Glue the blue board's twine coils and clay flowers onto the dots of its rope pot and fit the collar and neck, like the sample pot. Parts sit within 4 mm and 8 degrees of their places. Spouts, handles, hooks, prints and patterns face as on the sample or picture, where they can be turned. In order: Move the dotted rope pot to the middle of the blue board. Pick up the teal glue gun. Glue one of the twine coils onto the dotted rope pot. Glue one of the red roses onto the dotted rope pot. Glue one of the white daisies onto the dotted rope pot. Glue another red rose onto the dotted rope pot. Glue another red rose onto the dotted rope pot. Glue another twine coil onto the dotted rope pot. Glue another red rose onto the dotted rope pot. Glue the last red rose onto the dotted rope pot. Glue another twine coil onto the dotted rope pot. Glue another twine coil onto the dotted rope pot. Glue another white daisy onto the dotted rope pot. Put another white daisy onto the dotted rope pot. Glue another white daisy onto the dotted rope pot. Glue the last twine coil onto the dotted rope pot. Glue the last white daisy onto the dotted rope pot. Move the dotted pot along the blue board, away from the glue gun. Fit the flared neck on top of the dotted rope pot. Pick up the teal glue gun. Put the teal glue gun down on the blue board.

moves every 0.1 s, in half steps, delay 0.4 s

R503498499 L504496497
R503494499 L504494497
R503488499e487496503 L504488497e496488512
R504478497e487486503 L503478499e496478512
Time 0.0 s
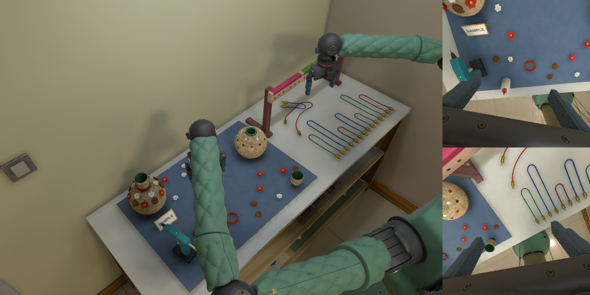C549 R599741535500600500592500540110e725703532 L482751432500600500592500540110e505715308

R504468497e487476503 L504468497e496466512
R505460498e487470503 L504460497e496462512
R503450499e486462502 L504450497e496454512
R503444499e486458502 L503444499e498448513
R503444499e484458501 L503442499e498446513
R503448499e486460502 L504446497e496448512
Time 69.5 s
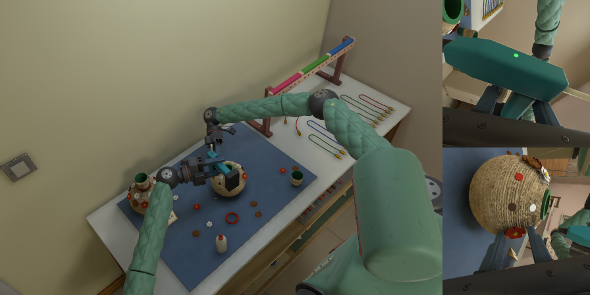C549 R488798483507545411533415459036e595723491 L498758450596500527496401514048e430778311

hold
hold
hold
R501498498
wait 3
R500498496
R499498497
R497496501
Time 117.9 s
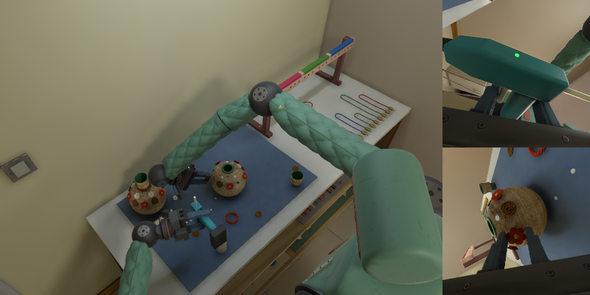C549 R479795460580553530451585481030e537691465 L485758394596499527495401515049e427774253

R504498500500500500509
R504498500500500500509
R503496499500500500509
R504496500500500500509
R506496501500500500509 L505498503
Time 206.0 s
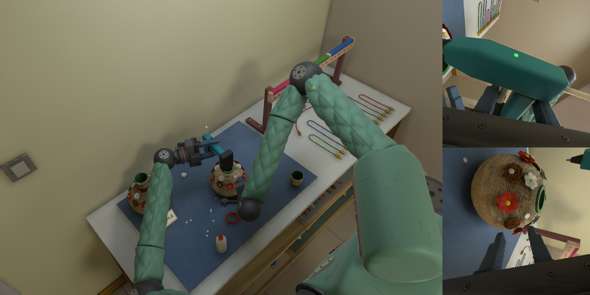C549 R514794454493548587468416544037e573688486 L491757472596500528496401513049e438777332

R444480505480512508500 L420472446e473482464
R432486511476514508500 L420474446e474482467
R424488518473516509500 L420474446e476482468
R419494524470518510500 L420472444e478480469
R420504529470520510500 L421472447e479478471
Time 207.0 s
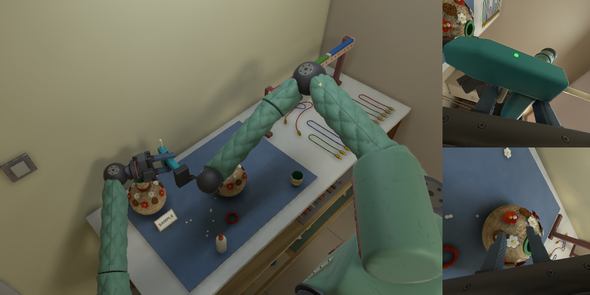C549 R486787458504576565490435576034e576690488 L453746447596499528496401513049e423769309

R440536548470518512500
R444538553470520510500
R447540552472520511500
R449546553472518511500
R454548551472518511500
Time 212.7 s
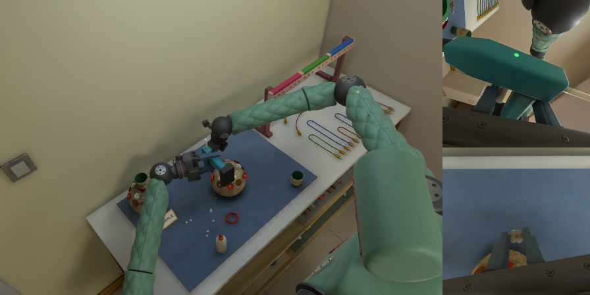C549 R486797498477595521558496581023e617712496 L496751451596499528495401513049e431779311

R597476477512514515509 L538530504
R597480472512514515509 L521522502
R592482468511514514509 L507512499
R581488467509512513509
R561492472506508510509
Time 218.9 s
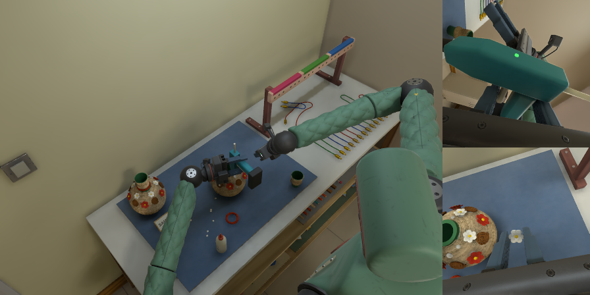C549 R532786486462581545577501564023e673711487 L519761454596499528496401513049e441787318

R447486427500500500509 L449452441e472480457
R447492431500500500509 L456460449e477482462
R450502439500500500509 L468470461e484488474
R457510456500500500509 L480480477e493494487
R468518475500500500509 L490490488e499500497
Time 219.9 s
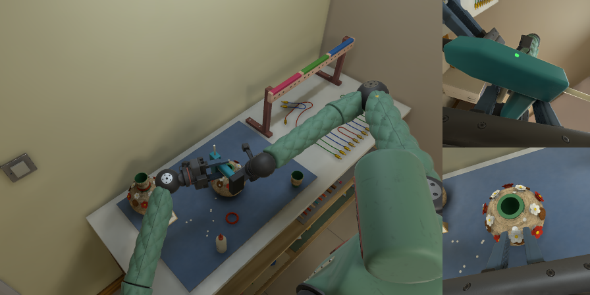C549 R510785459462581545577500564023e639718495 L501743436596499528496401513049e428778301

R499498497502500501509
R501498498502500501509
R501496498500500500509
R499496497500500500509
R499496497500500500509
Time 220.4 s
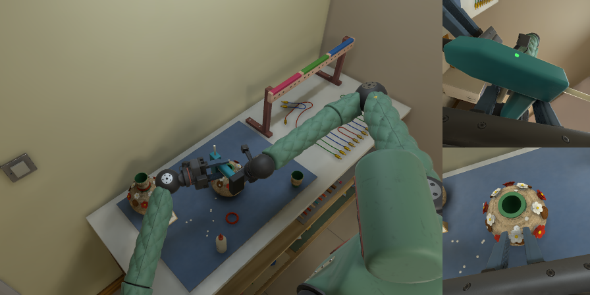C549 R510787459462581545577500564023e638719495 L501743436596499528496401513049e428778301

R500498496500500500509
R501496498500500500509
R499496497500500500509
R499496497500500500509
R500498496500500500509
R500498496500500500509
R499496497500500500509
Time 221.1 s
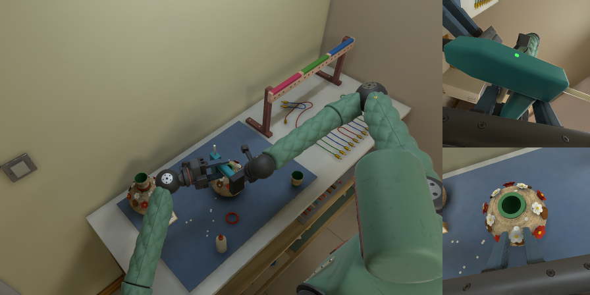C549 R510786459462581545577500564023e638719495 L501743436596499528496401513049e428778301

R499496497500500500509
R498504499501500498509
R496520503503498499509
R495526506502498501509
R494524508500500500509
R493512505500500500509
R495506502500500500509
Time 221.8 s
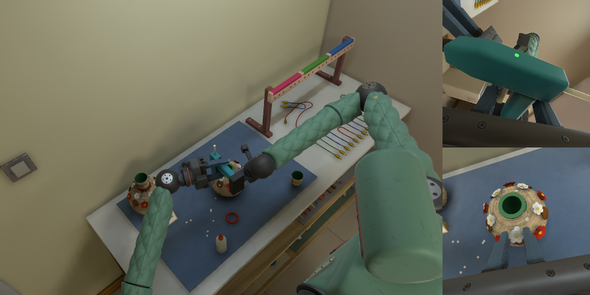C549 R509787459462581545577500564023e638719495 L501743436596499528496401513049e428778301

R497502501500500500509
R498500499500500500509
R499498497500500500510
R502496496500500500507
hold
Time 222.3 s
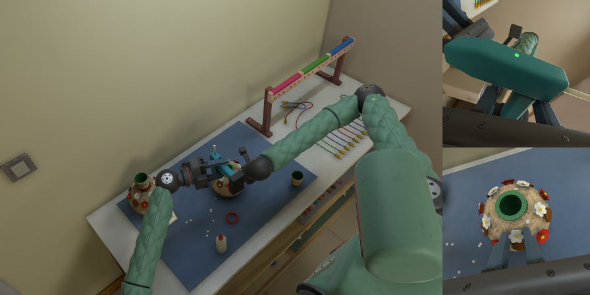C549 R508792461462581545576500565023e637722494 L501743436596499528496401513049e428778301

hold
L498500495502500501500
R501494494 L492506489507498504500
R504488491e493494501 L483514480513496509500
R506482487e496490503 L475522474520496514500
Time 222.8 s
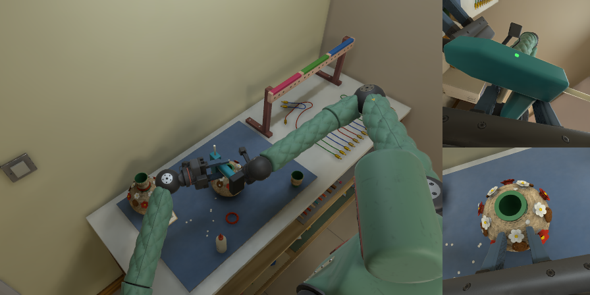C549 R508792461462581545576500564033e637722494 L501743436596499528496401513049e428778301

R509478487 L470530467524496519500
R508478488497500496500 L465536462525494522500
R506472492491500491500 L462540461529494523500
R503468495484502487500 L459540461528494525500
R497464501479502483500 L462540461528494525500e497500447
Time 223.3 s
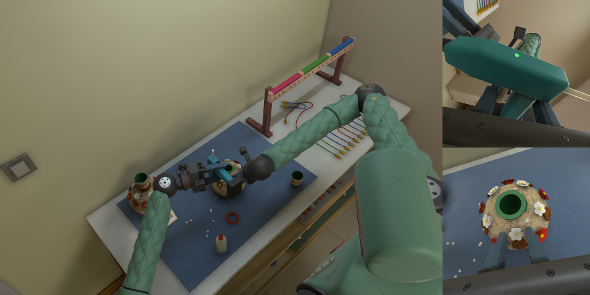C549 R508791460462581545576500564030e637720494 L498746433595503530502400505049e427778296

R489462513478502482500 L462540461528492525500e499498444
R480464521475502478497 L463540461529494526500e502500443
R476470526475502478500 L463540461529494526500
R473476531473502478497 L461542462527494527500
R472482533472502479500 L462542463525494526500
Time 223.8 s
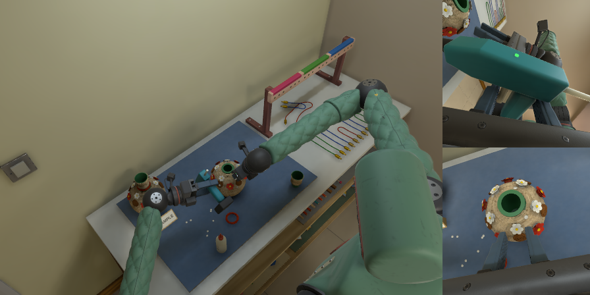C549 R509784459469588537577500564030e637715495 L489757424592515537523404481049e427779281

R473492531474502480497 L465540462527494527500
R478506525478502482500 L465542462527494527500
R487514518481500484497 L465542462527494527500
R494516508486500488500 L464542464526492529500
R499512502490500493497 L466544465526492529500e512498445
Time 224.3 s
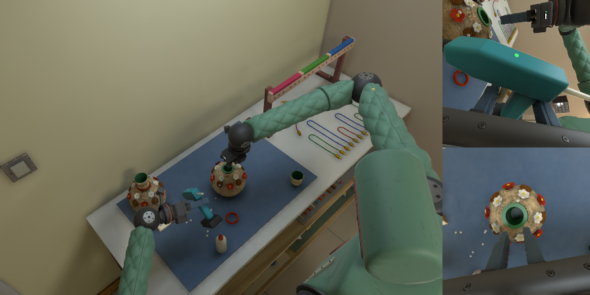C549 R503778466487598516578500563024e630709496 L479768414585525547545420461049e428779265

R503506499 L466546465526494529500e513498446
R503500499500500500497 L470548467524494528500
L469548469523494530500
R503498499500500500497 L474550471523494530500
L479548479522494527500
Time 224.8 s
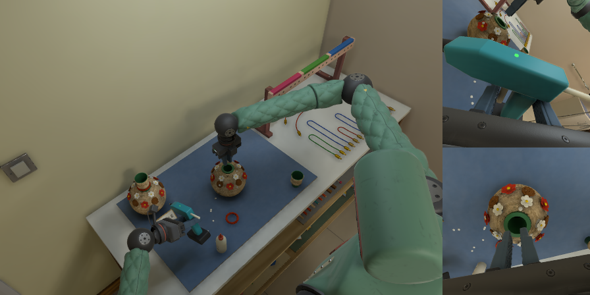C549 R499781470500600500578500562015e623710496 L469780405574532559565445448049e431778247

R502498501500500500497 L488544485518494522500
L492532489512496517500
L496520494508498511500
hold
hold
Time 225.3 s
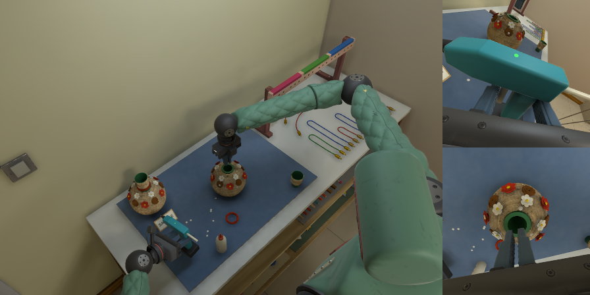C549 R499781470500600500578500562007e622711496 L461794398562536570578475443049e437778233

hold
hold
hold
R504498500 L505496503
hold
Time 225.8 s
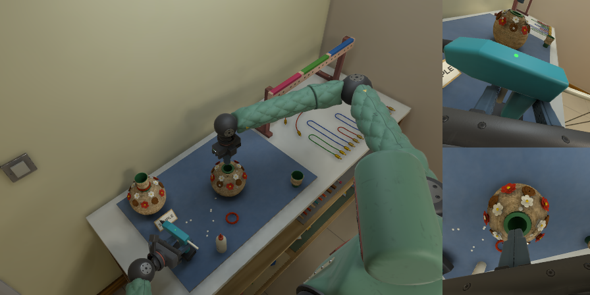C549 R499781470500600500578500562000e622711496 L460799396558536573581486443049e440780230

hold
L503496499
hold
R504498500 L503500499501498503500
R504504500 L503516499
R504512500 L501530498503500504500
R503518499e489508499 L501528498504500502500
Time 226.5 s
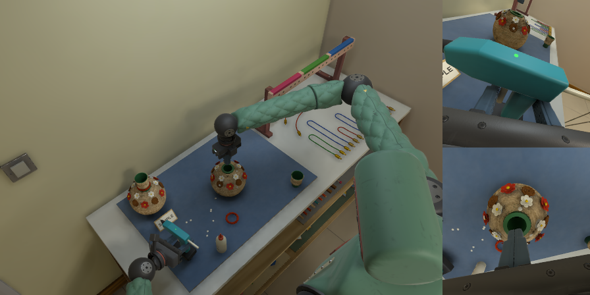C549 R499781470500600500578500562000e623711496 L460799397558536573581485443049e440780231

R502520501e489506499 L501518498
R503518499 L503506499
R503520499
R503518499
R503516499 L503500499500500500529
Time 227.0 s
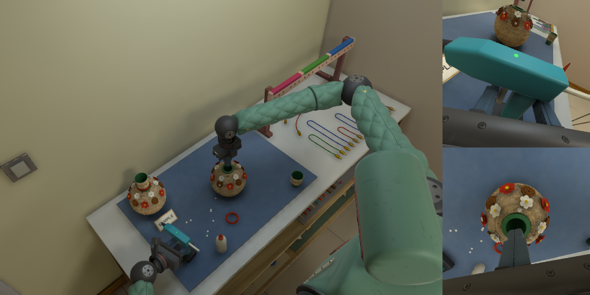C549 R500784470500600500578500562000e623712496 L460804397557536574581488443049e442782230

R503514499
R503512499
R503512499
R503510499
R503508499
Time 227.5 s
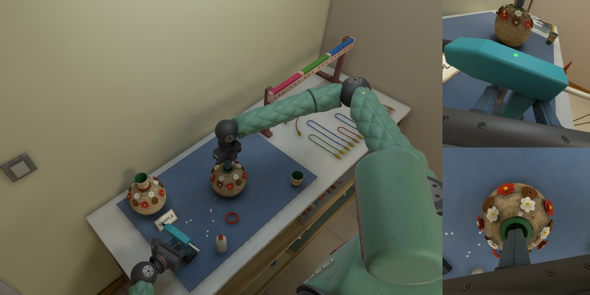C549 R500790470500600500578500562000e622713496 L460805397557536574582488443057e442783230

R503506499
R503504499 L503498499
L501500498
L496498491
L489490481
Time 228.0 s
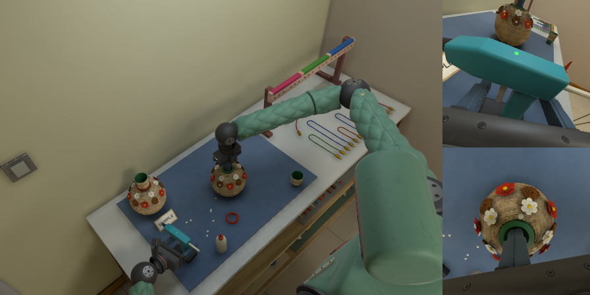C549 R500793470500600500578500562000e622715496 L460805397557536574582488443078e443783230

L479482470
L472478461
L469478455e488468471
L471476456e488468471
L481482470e494482486
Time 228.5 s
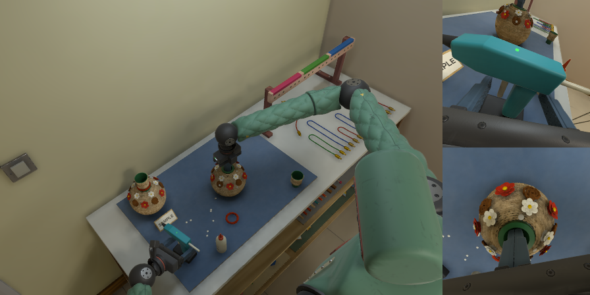C549 R500794470500600500578500562000e622716496 L458805394557535574582488444078e443782228

Le499500502
hold
hold
hold
R503496499502500501515
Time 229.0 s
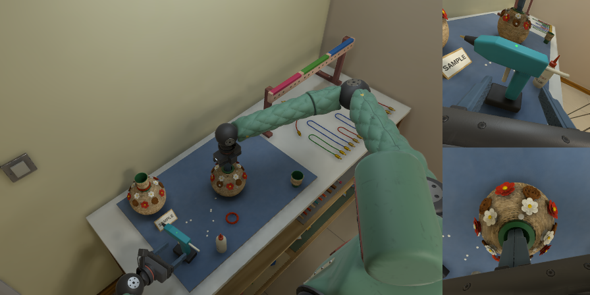C549 R500793470500600500578500562000e622716496 L451800385557536574582488443078e441774220

hold
R503498499500500500500
hold
hold
hold
R503496499
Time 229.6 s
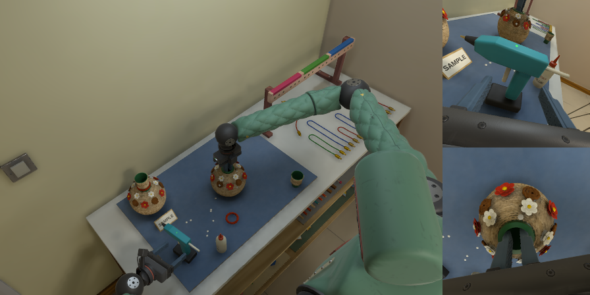C549 R500794470500600500578500562014e622716496 L451800385557535574582488443078e441774220

R503494499
R503492499
R503486499
R503482499
R502480501
R503482499
hold
R503490499
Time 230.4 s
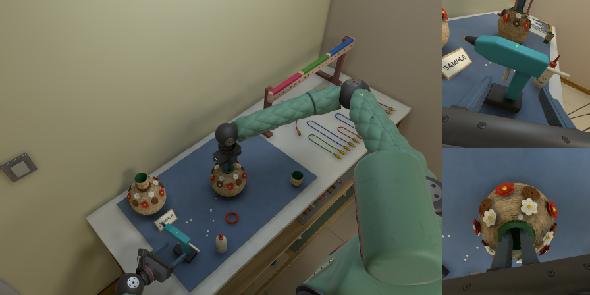C549 R500793470500600500578500562014e622715496 L451800385557535574582488443078e441774220

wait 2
R504492504500500500505 L506484492496500503500
R508492511 L510468485492500507500
R512490520 L521448479487502512500
R518488527 L538434481484502514500
R522486536 L552420486481502515500
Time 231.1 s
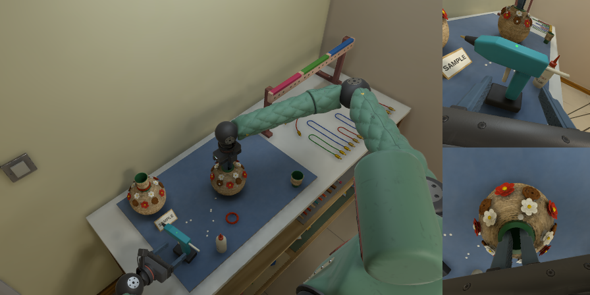C549 R500791470500600500578500562014e622715496 L451800385557535574582488443078e441774220

R527486545 L563412491479502519492
R531488554 L571416497479504519500
R533488559 L574420504478504518500
R537488565e527488500 L579428513478504518500
R539488569 L585434522477502520500
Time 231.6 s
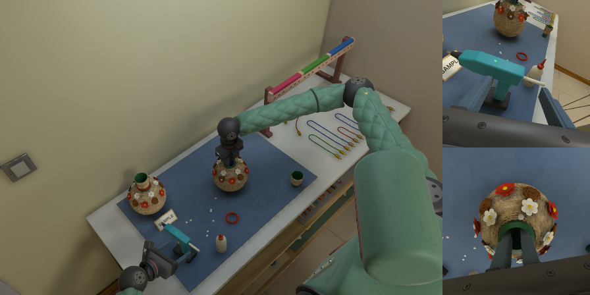C549 R503790476500600500578500562015e626714496 L458787381553549569582489444078e432759217

R540490572 L588452538479502521500
R539492573 L589470549479504521500
R539494573 L583498562478504518500
R539498569 L572522570478502518500
R538498566 L561544575477502520500
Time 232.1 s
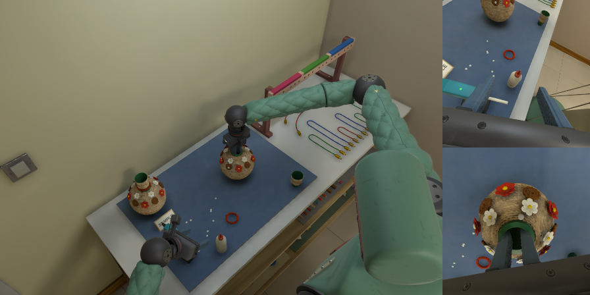C549 R511789492500600500578500562015e635711496 L477769383545570556582492444070e422757233

R535500560 L549558572477504520500
R530500551 L537570570477504520500
R525500544 L525576566479502519500
R520498537e497496501 L518584563479502521500
R516496530e490498502 L512586560479502521500
